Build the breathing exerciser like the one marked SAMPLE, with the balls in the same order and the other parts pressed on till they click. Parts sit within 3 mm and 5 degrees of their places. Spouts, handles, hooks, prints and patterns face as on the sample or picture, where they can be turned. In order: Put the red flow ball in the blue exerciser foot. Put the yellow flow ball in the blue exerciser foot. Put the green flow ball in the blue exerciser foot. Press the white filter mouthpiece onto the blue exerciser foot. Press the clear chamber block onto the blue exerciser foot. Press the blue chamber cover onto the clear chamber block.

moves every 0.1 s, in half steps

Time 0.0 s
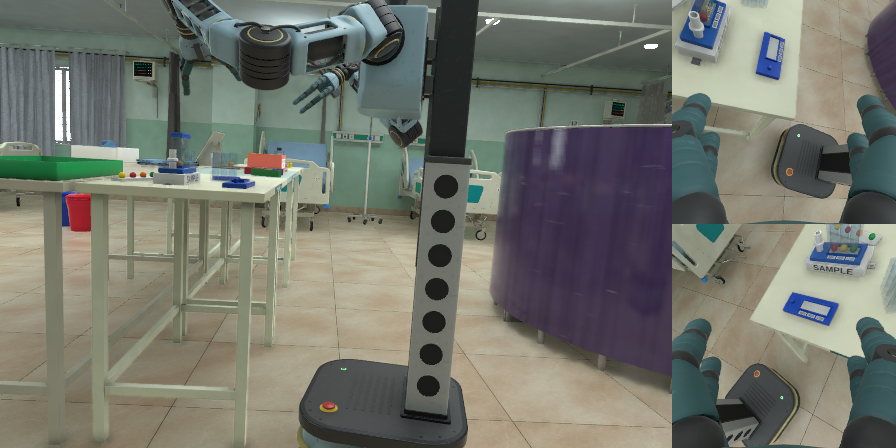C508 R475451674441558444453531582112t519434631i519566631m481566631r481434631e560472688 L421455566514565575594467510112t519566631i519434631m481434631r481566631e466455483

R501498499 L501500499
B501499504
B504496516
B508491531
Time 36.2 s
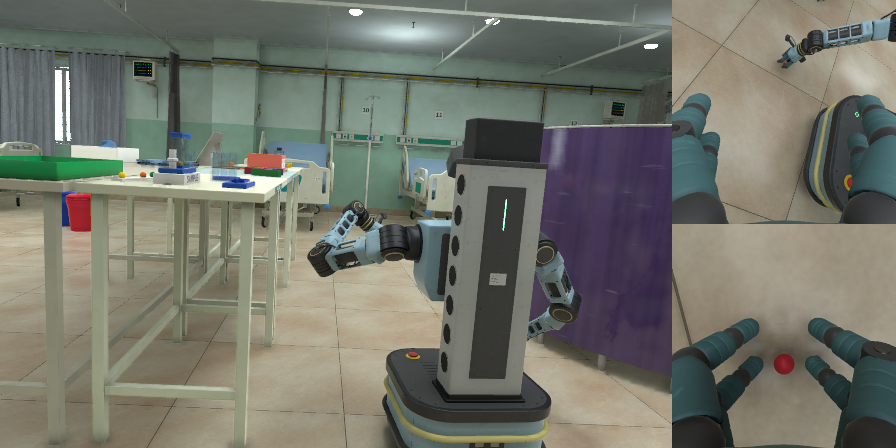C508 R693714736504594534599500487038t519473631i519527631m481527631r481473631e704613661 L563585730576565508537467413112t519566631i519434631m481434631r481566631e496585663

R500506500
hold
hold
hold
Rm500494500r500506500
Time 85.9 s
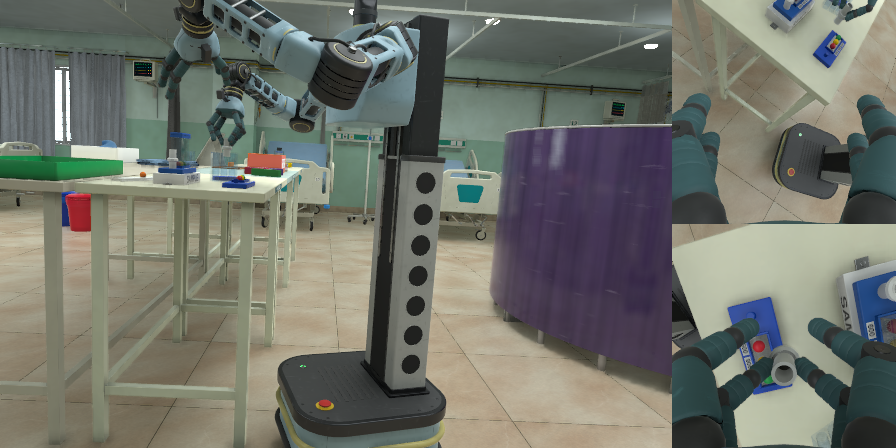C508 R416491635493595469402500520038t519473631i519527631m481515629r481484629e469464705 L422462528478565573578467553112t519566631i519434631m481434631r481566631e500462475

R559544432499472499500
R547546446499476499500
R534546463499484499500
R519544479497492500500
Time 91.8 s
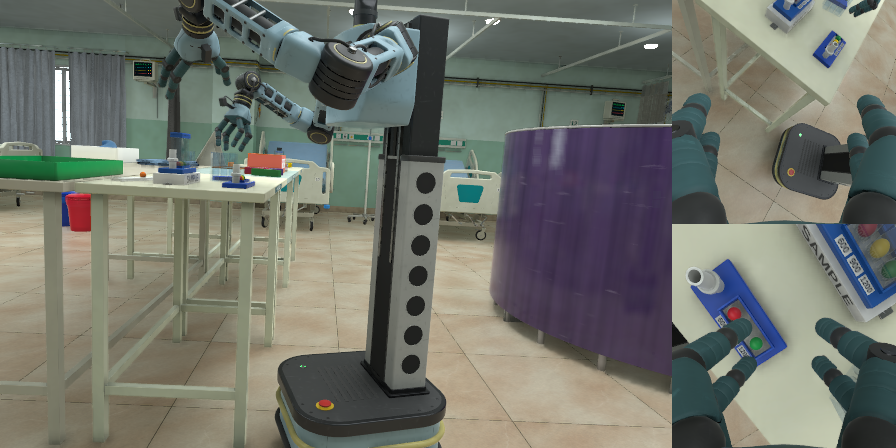C508 R414493659481594472418500557049t519467631i519533631m481533631r481467631e487473704 L422462528478564573578467553112t519566631i519434631m481434631r481566631e500462475

R466482605501548501500
R469484602501548501500e510484509
R470488598500546500500e508480512
R474490587501540501500
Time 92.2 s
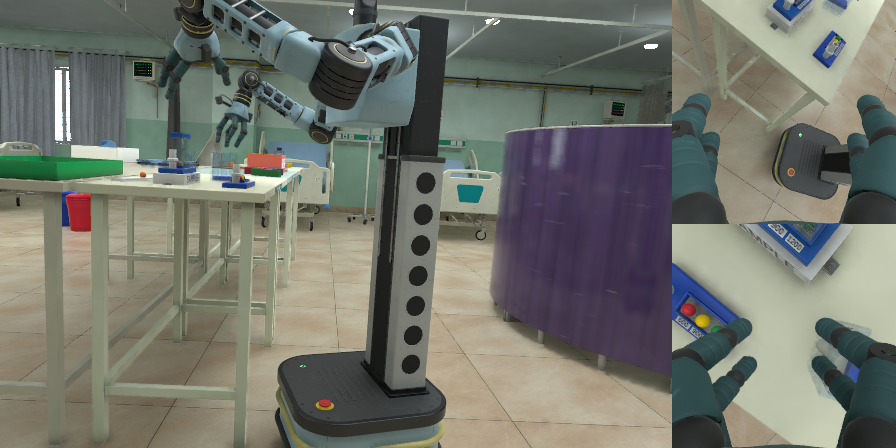C508 R408490677474594478437501578049t519467631i519533631m481533631r481467631e489472705 L421462528478565573578467553112t519566631i519434631m481434631r481566631e500462475

R475494577501536501500
R480500563501530501500
R485506552501524501500
R489510536501518501500
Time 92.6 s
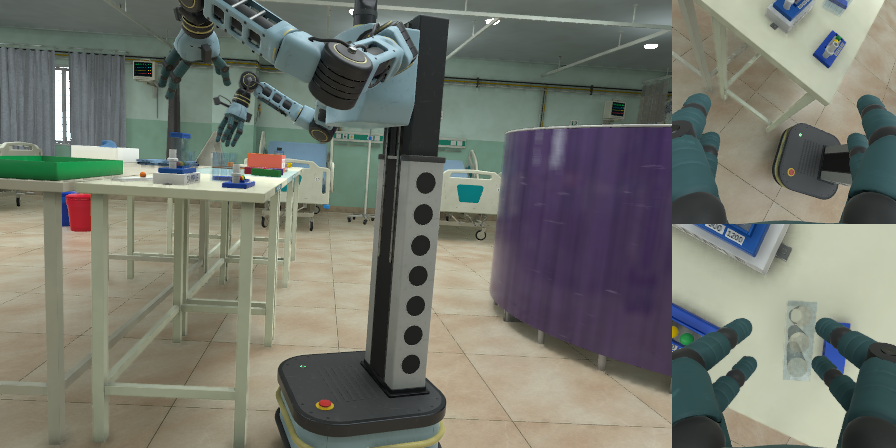C508 R404490689470594483453501588049t519467631i519533631m481533631r481467631e489471706 L421462528478565573578467553112t519566631i519434631m481434631r481566631e500462475

R495512523503514500500
R499508510
hold
hold
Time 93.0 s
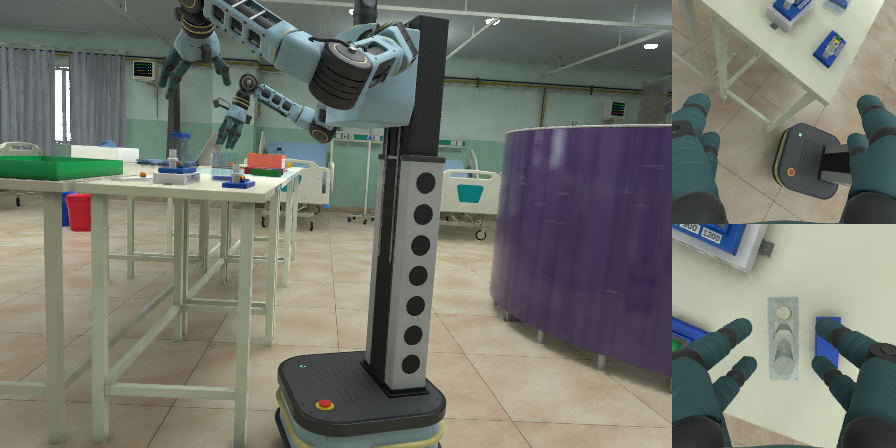C508 R403492692469594486458500591049t519467631i519533631m481533631r481467631e489471706 L421462528478565573578467553112t519566631i519434631m481434631r481566631e500462475

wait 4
R501498499
hold
hold
R501510499
R501524499
R503546500
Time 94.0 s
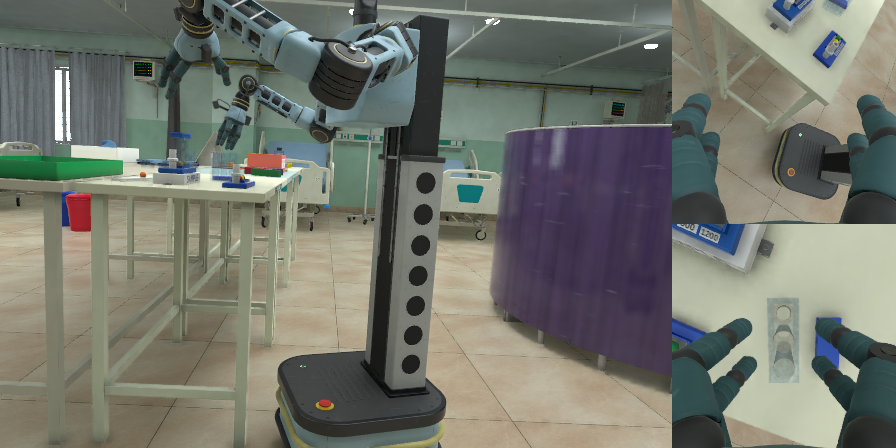C508 R403493692469594486458500591049t519467631i519533631m481533631r481467631e490472705 L422462528478565573578467553112t519566631i519434631m481434631r481566631e500462475

R503560500
R503562500499500501500
R501556499
R503542500
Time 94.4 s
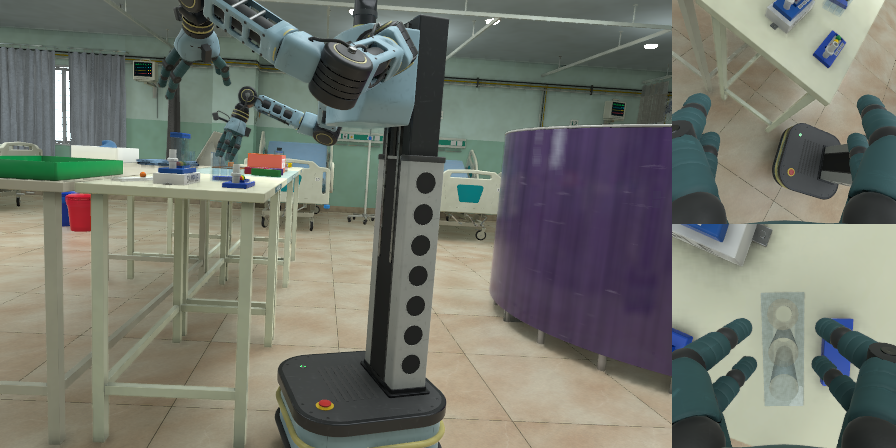C508 R403504692469594486458500591049t519467631i519533631m481533631r481467631e493474704 L422462528478565573578467553112t519566631i519434631m481434631r481566631e500462475

R503528500
R503516500
R501506499
hold
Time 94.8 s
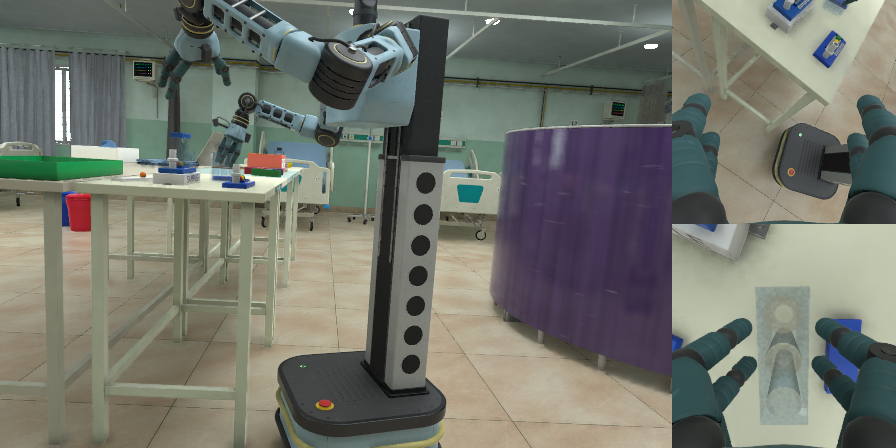C508 R403508692469594486458500591049t519467631i519533631m481533631r481467631e494475703 L422462528478565573578467553112t519566631i519434631m481434631r481566631e500462475

hold
Rt500505500i500495500m500495500r500505500
hold
Rt500505500i500495500m500495500r500505500
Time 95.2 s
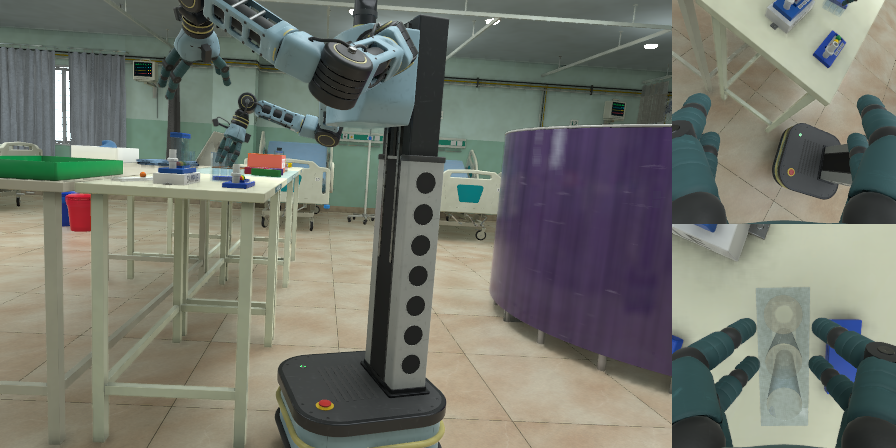C508 R403508692469594486458500591042t519471631i519529631m481529631r481471631e494475703 L421462528478565573578467553112t519566631i519434631m481434631r481566631e500462475

R503498500t500506500i500495500m500495500r500505500
Rt500506500i500495500m500495500r500505500
Rt500506500i500495500m500494500r500505500
Rt500506500i500495500m500494500r500506500
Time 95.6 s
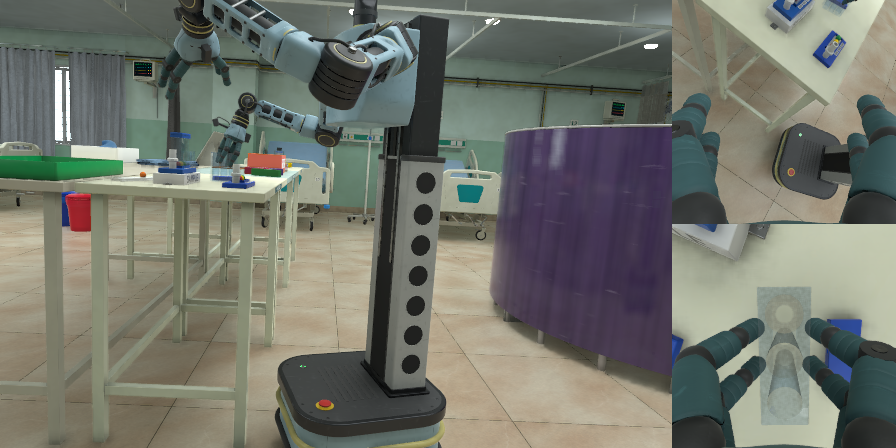C508 R403508692469594486458500591030t519478631i519524631m481524631r481476631e494475703 L422462528478565573578467553112t519566631i519434631m481434631r481566631e500462475

Rt500506500i500495500m500494500r500506500
Rt500501500i500501500m500499500r500506500
Rt500510496i500485495m500485495r500514495
Rt500520491i500471487m500470486r500528487
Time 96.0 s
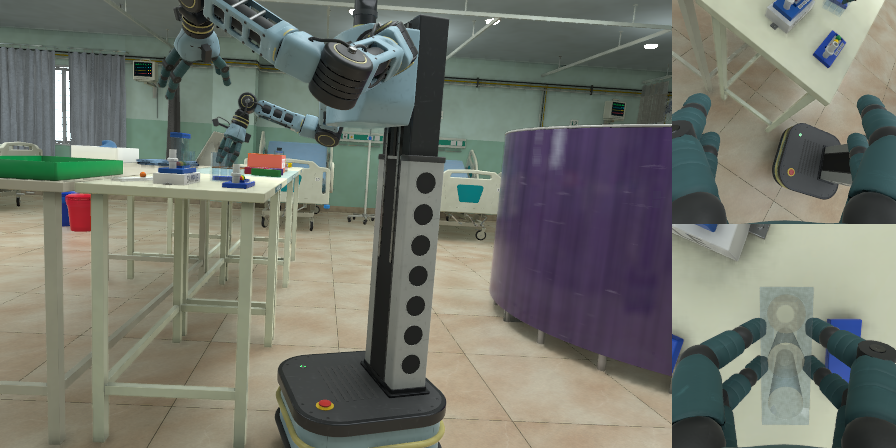C508 R403508692469594486458500591026t519480631i519523631m481522632r481480631e494475703 L422462528478565573578467553112t519566631i519434631m481434631r481566631e500462475

Rt500527486i500460478m500459476r500537478
Rt500525488m500460477
hold
Rr500535480
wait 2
R503488497500498500500
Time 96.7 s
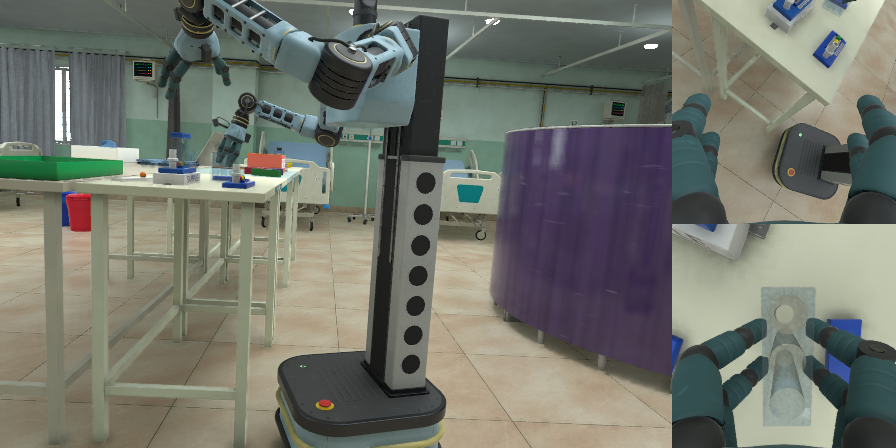C508 R403508692469594486458500591024t519482630i519523631m481522631r481481631e494475703 L421462528478565573578467553112t519566631i519434631m481434631r481566631e500462475

R507478493500494500500
R511470483500484500500
R517468470500474500500
R525468458501464501500
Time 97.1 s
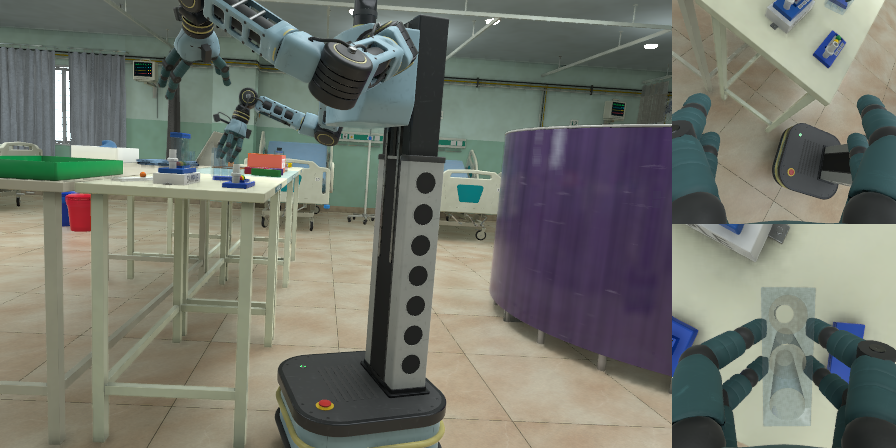C508 R404503688471594483449500586024t519482630i519523631m481522631r481481631e494474704 L421462528478565573578467553112t519566631i519434631m481434631r481566631e500462475

R529468451501458501500
R532470445500456500500
R533474441500454500500
R533476441500454500500
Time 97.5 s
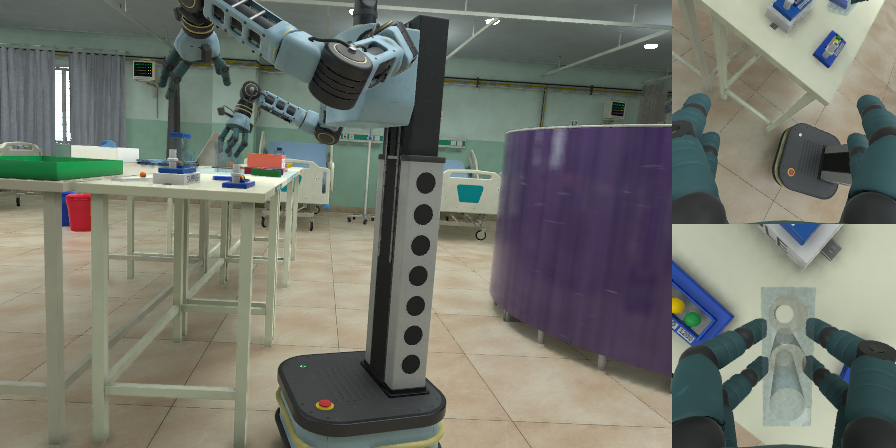C508 R410498679475594476428499570024t519482630i519523631m481522631r481481631e494473704 L421462528478565573578467553112t519566631i519434631m481434631r481566631e500462475

R533478441500454500500
R534480442500454500500
R534480439500452500500
R534482439500452500500
